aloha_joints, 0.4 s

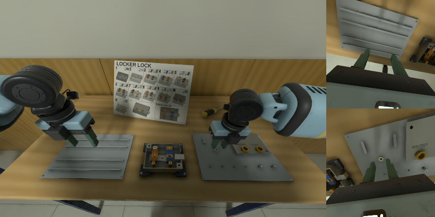R joints 130 51 -105 118 93 -81 66, 449 -224 48, 0 1 -100, 1 -100 -1, 30. L joints 128 60 -86 125 100 -97 65, 411 261 126, 0 0 -100, 0 -100 0, 60. Torso joints 381. Base. Head 0 40. Camera 208 0 443, 77 0 -64, 0 -100 0
[2.227, 1.050, -1.509, 2.179, 1.748, -1.686, 1.142, 0.54, 2.270, 0.888, -1.826, 2.065, 1.631, -1.415, 1.149, 0.27, 0.381, 0.000, 0.000, 0.000, 0.001, 0.699]

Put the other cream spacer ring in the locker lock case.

[2.227, 1.050, -1.509, 2.178, 1.747, -1.686, 1.142, 0.54, 2.258, 0.885, -1.830, 2.061, 1.623, -1.408, 1.148, 0.28, 0.381, 0.000, 0.000, 0.000, 0.002, 0.699]
